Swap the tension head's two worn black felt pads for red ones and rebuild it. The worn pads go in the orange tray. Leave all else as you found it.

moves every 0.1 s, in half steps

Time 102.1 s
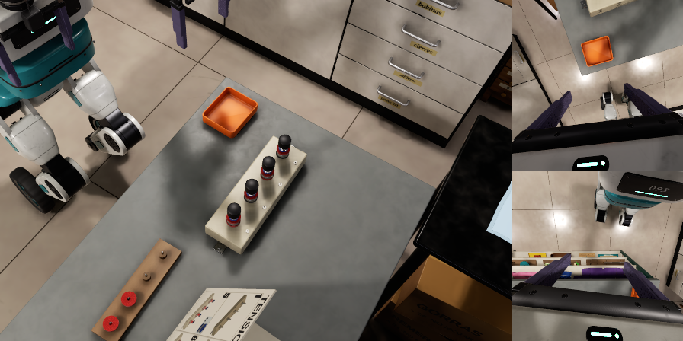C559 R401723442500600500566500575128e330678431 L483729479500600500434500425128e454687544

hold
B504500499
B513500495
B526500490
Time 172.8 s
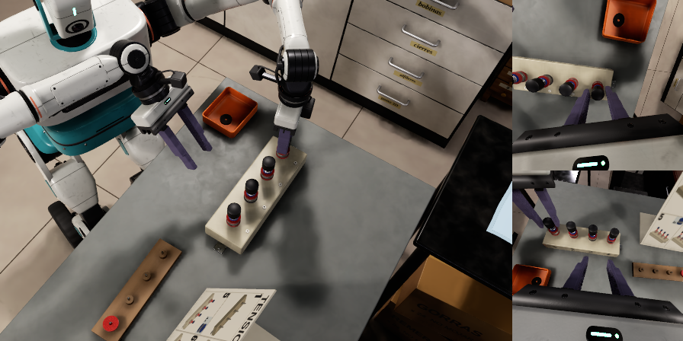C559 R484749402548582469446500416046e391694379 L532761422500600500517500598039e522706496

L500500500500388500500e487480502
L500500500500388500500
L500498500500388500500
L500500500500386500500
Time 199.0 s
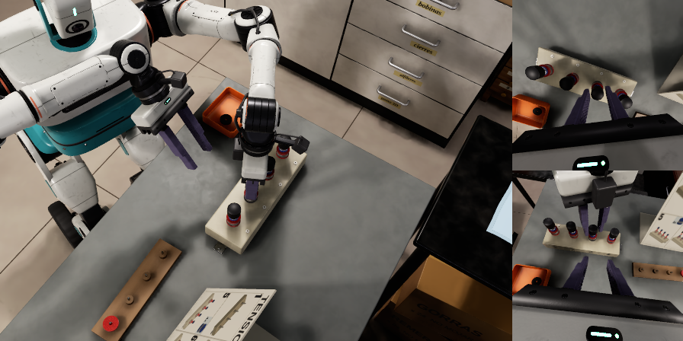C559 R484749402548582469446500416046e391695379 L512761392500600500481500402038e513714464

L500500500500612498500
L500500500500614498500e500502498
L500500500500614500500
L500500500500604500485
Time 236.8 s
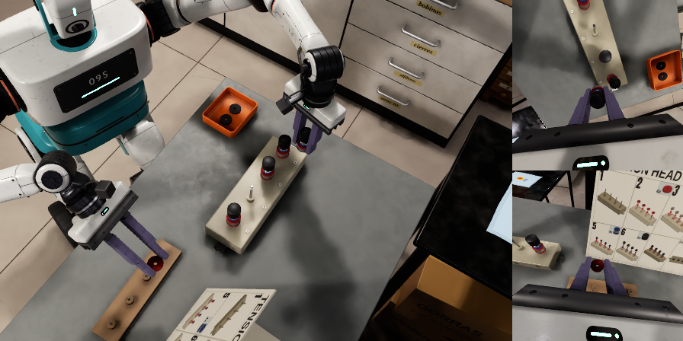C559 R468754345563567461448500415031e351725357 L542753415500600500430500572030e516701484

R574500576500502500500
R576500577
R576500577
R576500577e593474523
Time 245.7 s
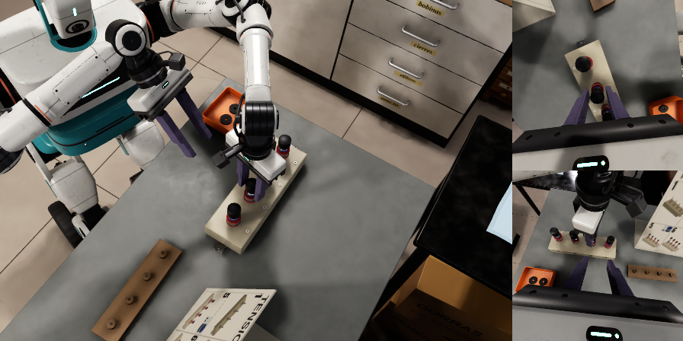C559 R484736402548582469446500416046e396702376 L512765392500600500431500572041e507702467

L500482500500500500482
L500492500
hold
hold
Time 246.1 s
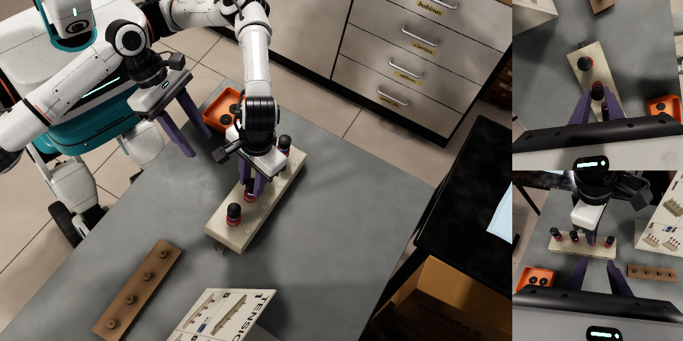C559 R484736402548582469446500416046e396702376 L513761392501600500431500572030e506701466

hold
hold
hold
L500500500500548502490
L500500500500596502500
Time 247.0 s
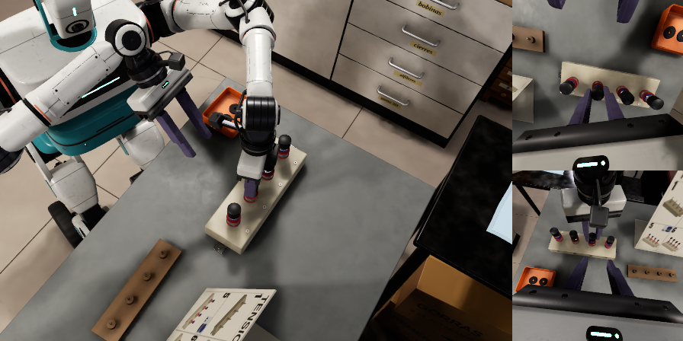C559 R484736402548582469446500416046e396702376 L513761392500600500534500594029e509704466

L500500500500610500500
L500500500500612500500
L500500500500612500500
L500500500500610500500
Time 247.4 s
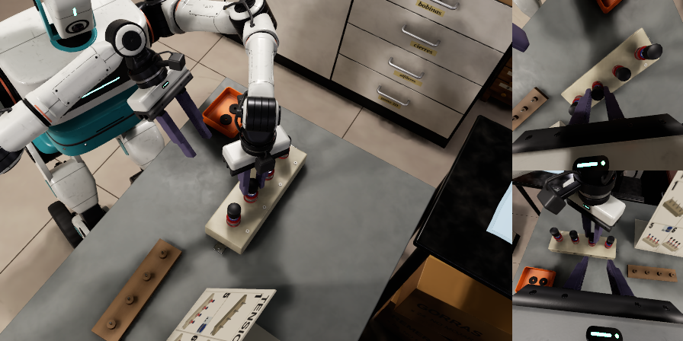C559 R484736402548582469446500416046e396702376 L513761392500600500593500536029e511708466

L500500500500610500500
L500500500500612500500e503506496
L500500500500612500500
L500500500500610500500
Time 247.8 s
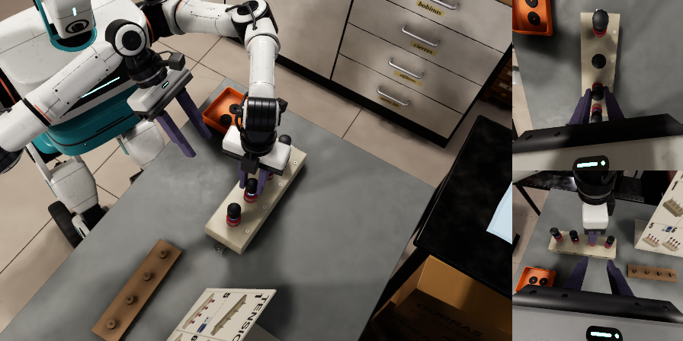C559 R484736402548582469446500416046e396702376 L513761392500600500588500453029e512710465

L498500500500610500500
L498500500500612500500
L498500500500612500500
L498500500498610500500
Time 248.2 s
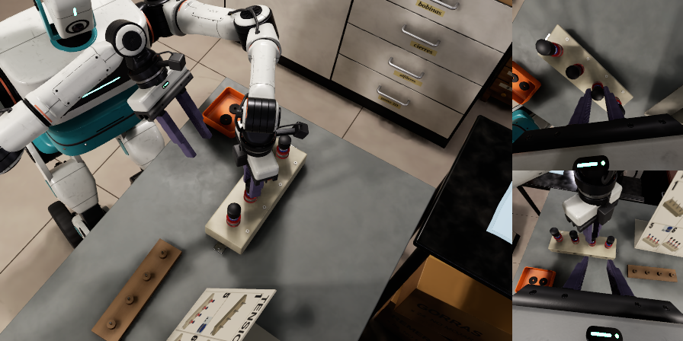C559 R484736402548582469446500416046e396702376 L513761392500600500522500403029e513713464

L498500500498610500500
L498500500500612500500e502504500
L498500500500612500500
L498500500500612500500
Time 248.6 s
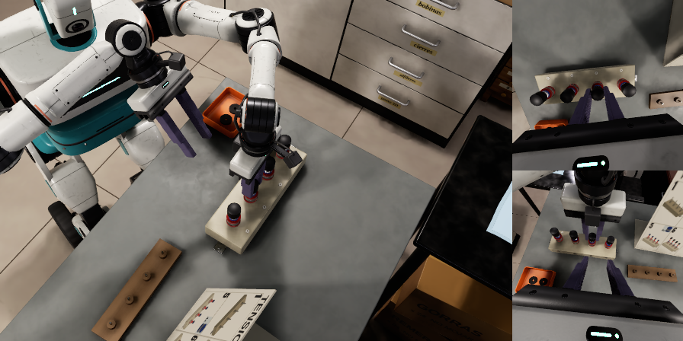C559 R484736402548582469446500416046e396701376 L513761392500600500441500420029e513714464

L498500502500610500500
L498500502500602500510
L498500502500564500509
L498500502500522500500
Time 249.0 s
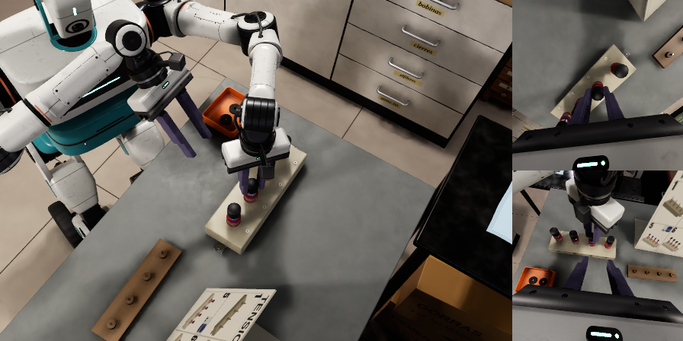C559 R484736402548582469446500416046e396702376 L512761392500600500405500467037e514716464

hold
L500500500500492500500
L502500498500450502500
L500500500500408500500
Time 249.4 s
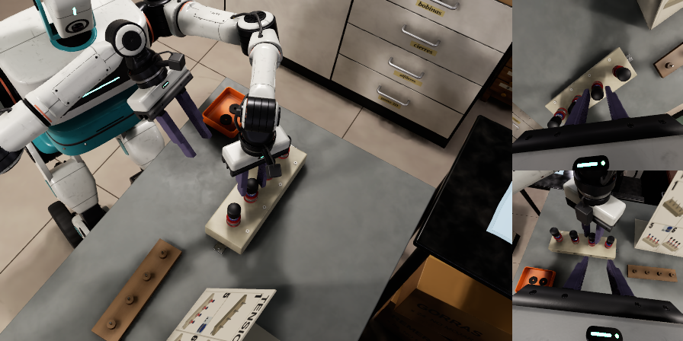C559 R484736402548582469446500416046e396702376 L512761392500600500417500444038e514716464

L500500500500390500500e495486505
L500500500500388500500
L502498500500386500500
L500500500500386500500
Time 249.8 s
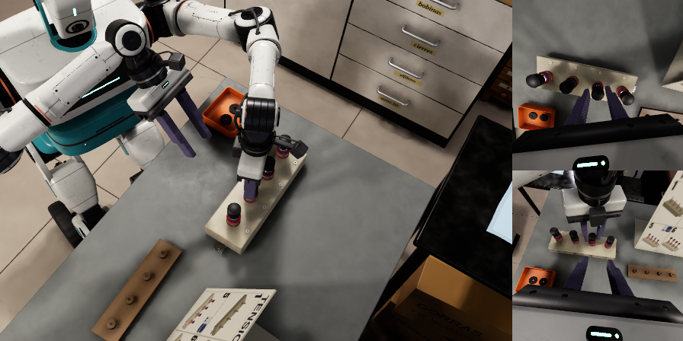C559 R484736402548582469446500416046e396702376 L513761392500600500489500401038e513714464

L500500500500388500500
L500500500500388500500
L500500500498386500500
L500500500498386500500e497484505
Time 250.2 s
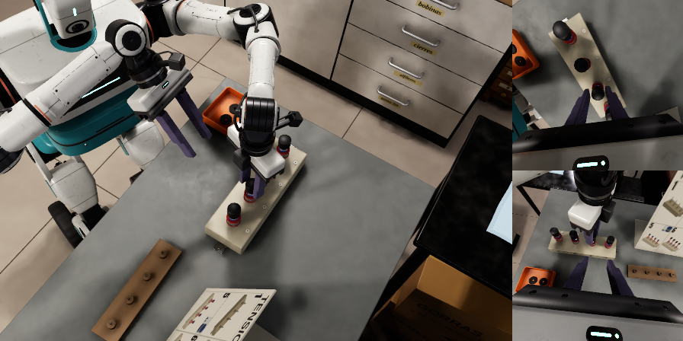C559 R484736402548582469446500416046e396702376 L512761392500600500569500428038e513712465

L500500500500388500500
L500500500500388500500
L500500500500386500500
L500498500500386500500
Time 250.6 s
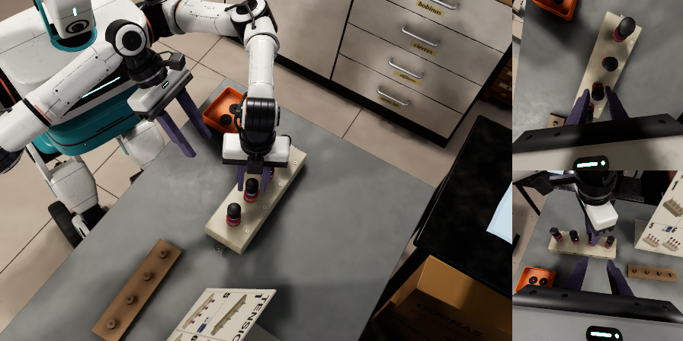C559 R484736402548582469446500416046e396702376 L512761392500600500600500496038e511709465

L500500500498388500500
L500500500498388500500e495484505
L500500500500386500500
L500500500500386500500
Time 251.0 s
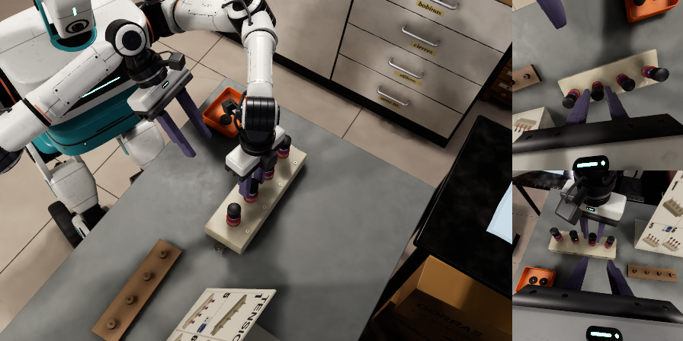C559 R484736402548582469446500416046e396702376 L512761392500600500558500581038e510706466

L500500500500388500500
L500500500500388500500e487482502
L500500500500388500500
L500500500500386500500
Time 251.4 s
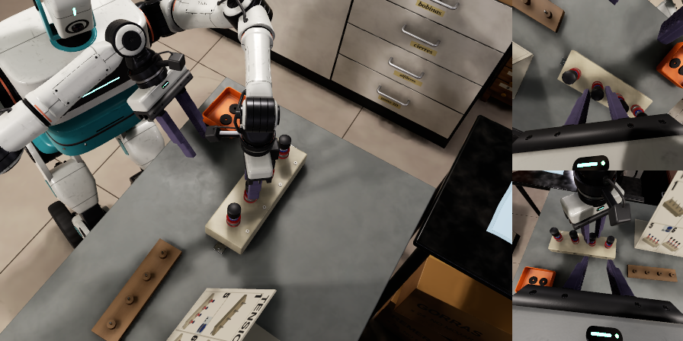C559 R484736402548582469446500416046e396702376 L513761392500600500475500597038e508703466

L500500500500386500500
L500500500500388500500
L500498500500388500500
L500500500500394500485
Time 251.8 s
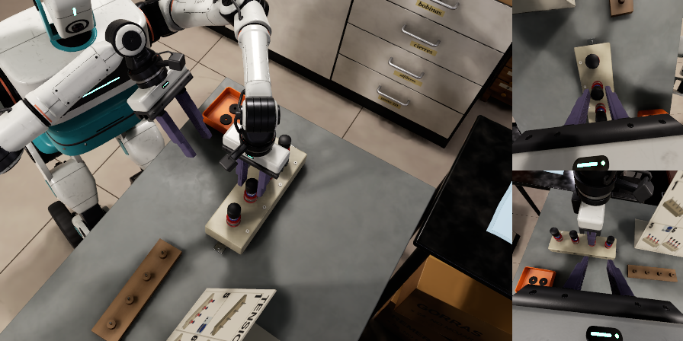C559 R484736402548582469446500416046e396702376 L513761392500600500410500544038e505700466

L500500500500434500500
L500500500500478500500
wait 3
L498500500500500500490
hold
hold
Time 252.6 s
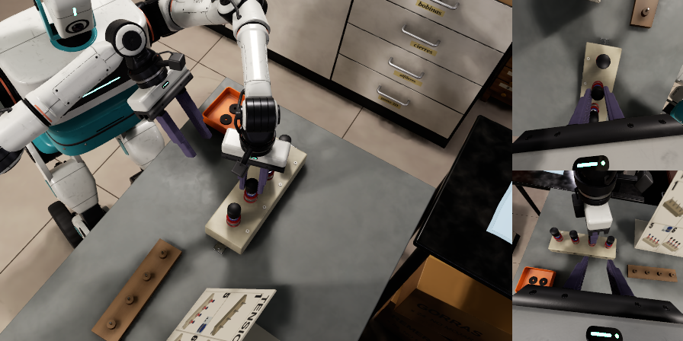C559 R484736402548582469446500416046e396702376 L513761392500600500403500526029e504699466

L498500500500550500500
L498500500500598500500e508508502
L498500500500612500500
L498500500500614500500
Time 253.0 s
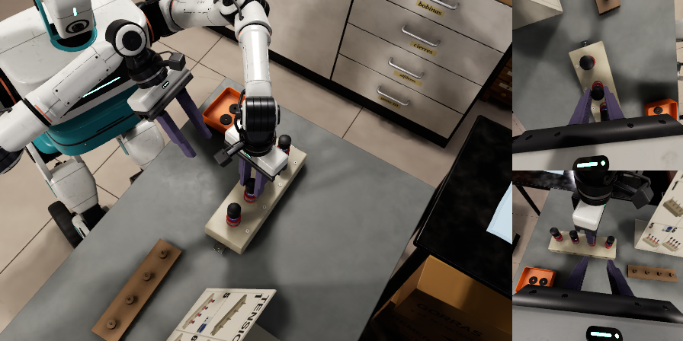C559 R484736402548582469446500416046e396702376 L513761392500600500433500574029e506701466

L498500500500614500500
L498500500500614500500
L498500500500614500500
L498500500500614500500
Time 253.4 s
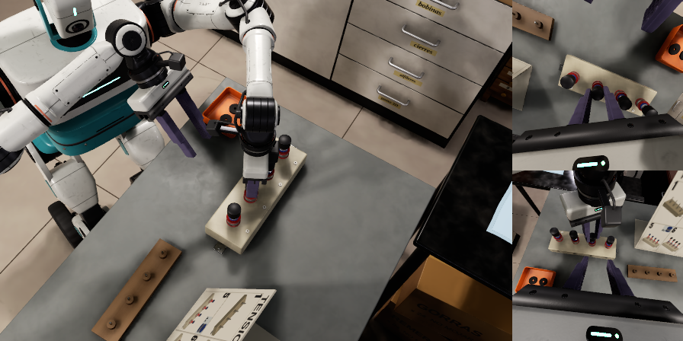C559 R484736402548582469446500416046e396702376 L513761392500600500503500600029e509705466

L498500502500616500500
L498500502500616500500e506508499
L498500502500614500500
L498500502500614500500
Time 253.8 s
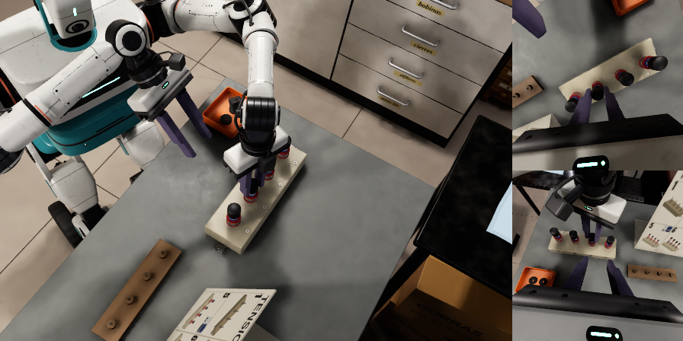C559 R484736402548582469446500416046e396702376 L513761392500600499585500553029e511707466

L498500502502614500500
L498500502500614500500
L500500502500614500500
L500500502500614500500
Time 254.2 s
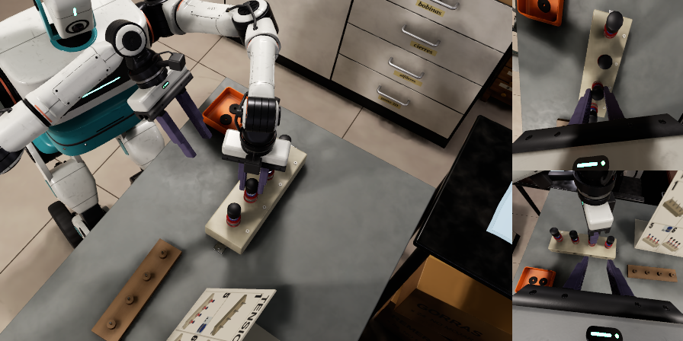C559 R484736402548582469446500416046e396702376 L513761392500600500595500469029e512711465

L500500502500614500500e502506498
L500500502500614498500
L500500500500614500500
L500500500500614500500
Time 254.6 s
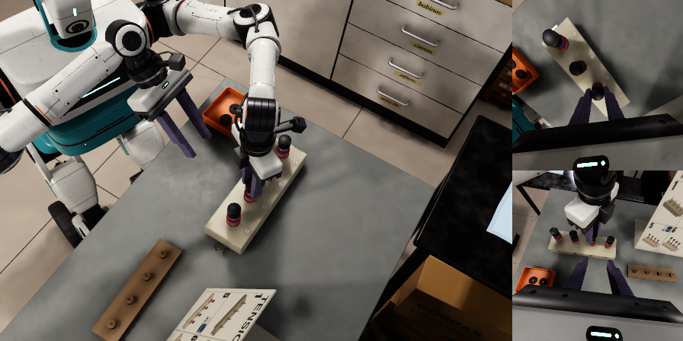C559 R484736402548582469446500416046e396702376 L513761392500600500547500412029e513713465

L500500500500614500500
L500500500500612500500
L500500500500612500500
L500500500500614500500
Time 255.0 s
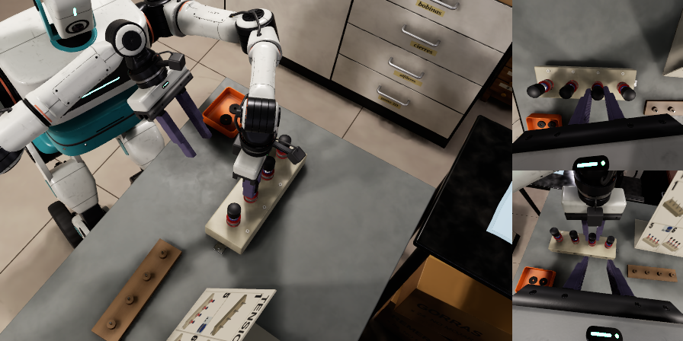C559 R484736402548582469446500416046e396702376 L513761392500600500453500412029e514715464

L500500500500614500500e502502500
L500500500500604500510
L500500500500564500509
L500500500500522500500
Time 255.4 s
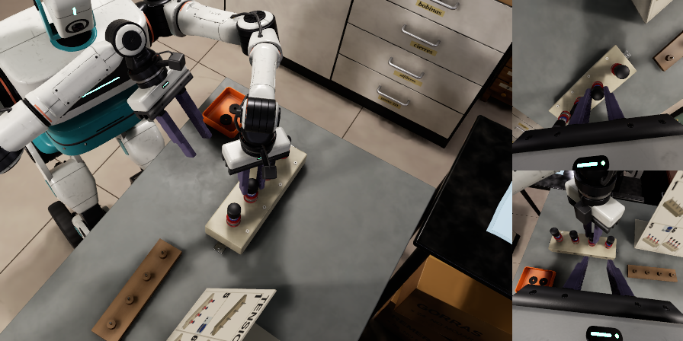C559 R484736402548582469446500416046e396701376 L513761392500600500407500464029e514716464

hold
L500500500500492500500
L500502500500450500500
L500500500500408500500
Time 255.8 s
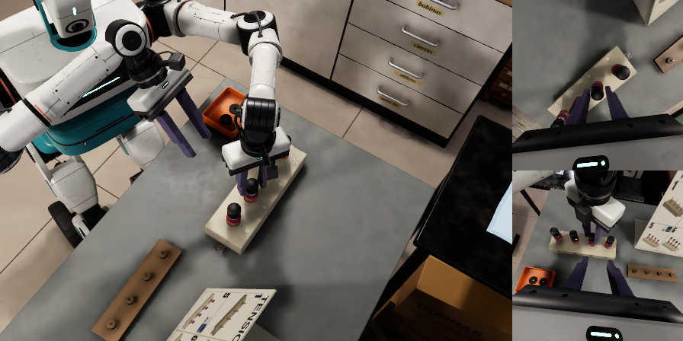C559 R484736402548582469446500416046e396702376 L512762392500600500413500451038e514716464

L500500500500390500500
L500500500500386500500
L500500500500386500500
L500500500500388500500e495486505
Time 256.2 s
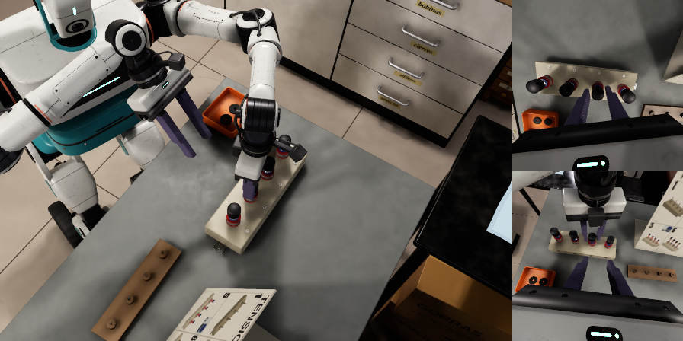C559 R484736402548582469446500416046e396702376 L513762392500600500481500402038e514715464

L500500500500388500500
L500498500498386500500
L500500500498386500500
L500500500500388500500
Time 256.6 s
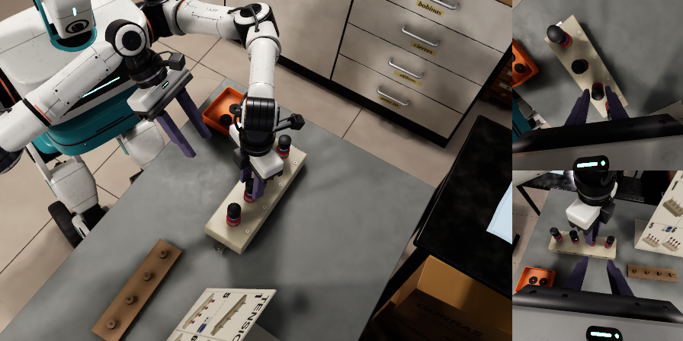C559 R484736402548582469446500416046e396702376 L513762392500600500563500422038e513712465

L498500500500388502500
L500500500500386500500
L502500500500386500500e493484505
L500500500500388500500
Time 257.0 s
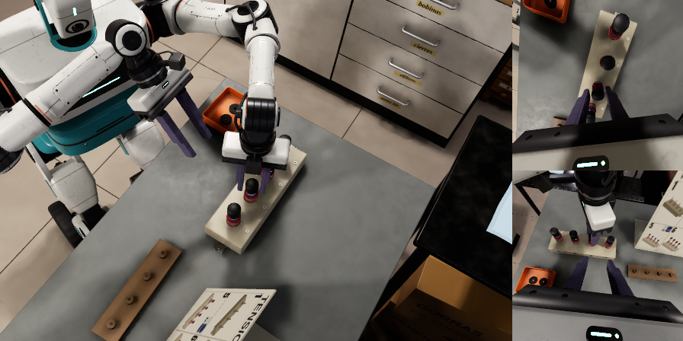C559 R484736402548582469446500416046e396702376 L513762392500600500600500498038e512710465

L498498500500388500500
L500500500500388500500
L500500500500388500500
L500500500500386500500
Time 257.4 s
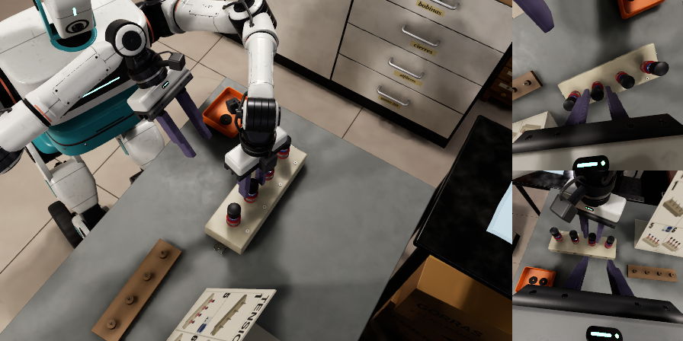C559 R484736402548582469446500416046e396702376 L512762392500600500566500575038e510707466

L500500500500386500500e489482504
L500500500500388500500
L500500500500388500500
L500500500500386500500
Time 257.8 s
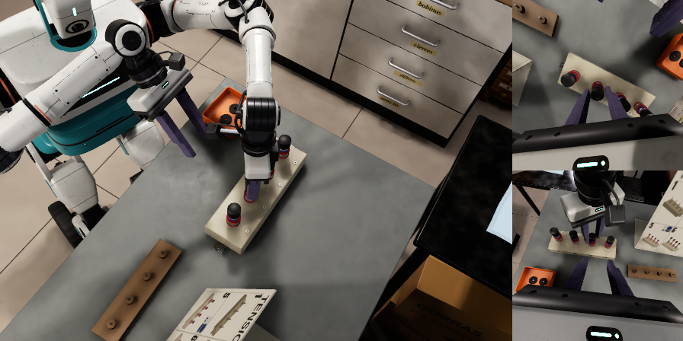C559 R484736402548582469446500416046e396702376 L512762392500600500484500599038e508704466

L500500500500386500500
L498500500500388500500
L500500500500388500500
L500500500500396500485e484482499
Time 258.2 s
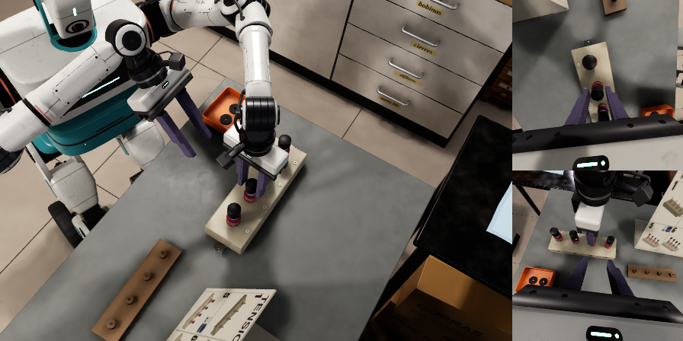C559 R484736402548582469446500416046e396702376 L512762392500600500414500551038e506701467

L500500500500434500500
hold
hold
L500500500500500500500
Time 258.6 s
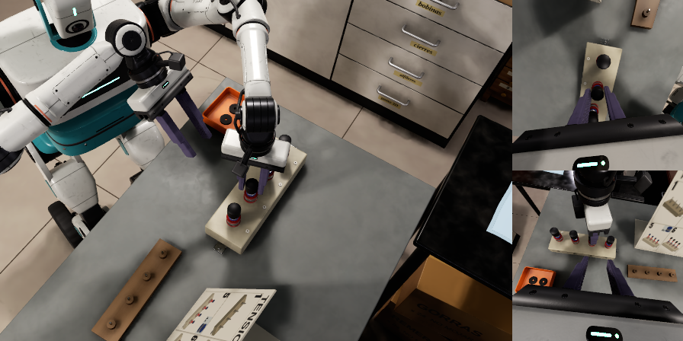C559 R484736402548582469446500416046e396702376 L513762392500600500403500524029e504699467

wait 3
L500500500500500500490
hold
hold
L498500500500548500500
L498500500500598500500
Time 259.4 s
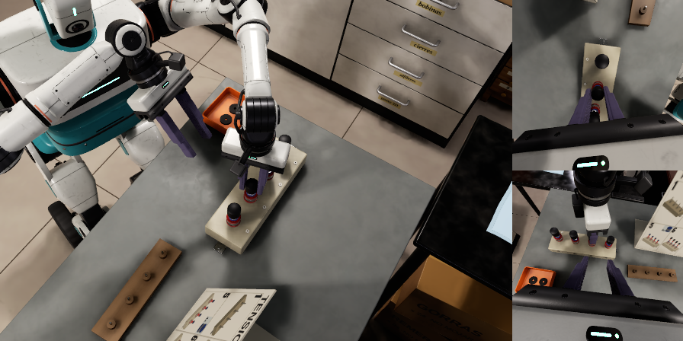C559 R484736402548582469446500416046e396702376 L513762392500600500408500538029e505700467

L500500500500612500500
L500500500500612500500
L500500500500614500500
L498500500500614500500
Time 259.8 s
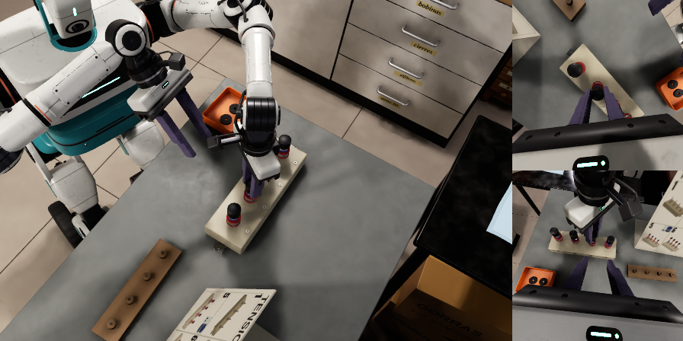C559 R484736402548582469446500416046e396702376 L513762392500600500470500595029e508704467

L498500500500612500500
L500500500500612500500e504508499
L500500500500614500500
L500500500500614500500
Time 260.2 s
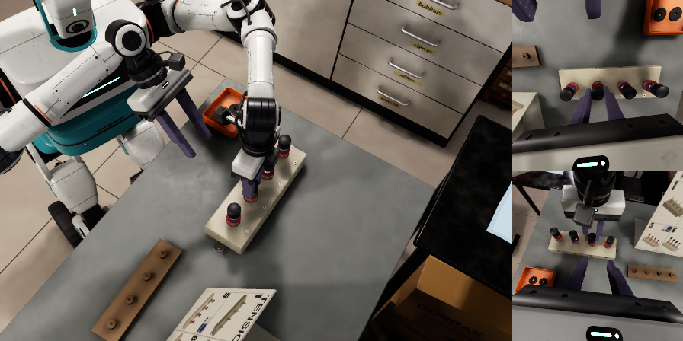C559 R484736402548582469446500416046e396702376 L513762392500600500544500590029e510706466

L500500500500612498500
L500500500500612498500
L500500500500614500500
L500500500500614500500
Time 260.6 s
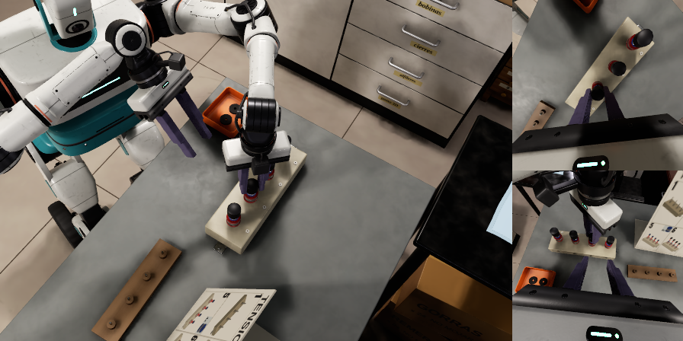C559 R484736402548582469446500416046e396702376 L513762392500600500597500523029e512710465

L500500500500612500500
L500500500500612500500e502504500
L500500500500614500500
L500500500500614500500
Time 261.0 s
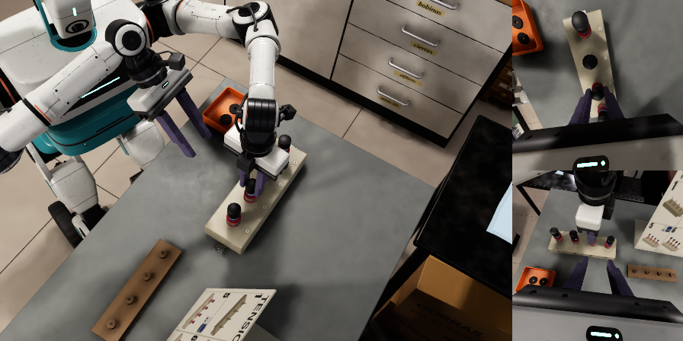C559 R484736402548582469446500416046e396702376 L513762392500600500573500432029e512711465

L500500500498612500500
L500500500498612500500
L500500500500614500500
L500500500500614500500
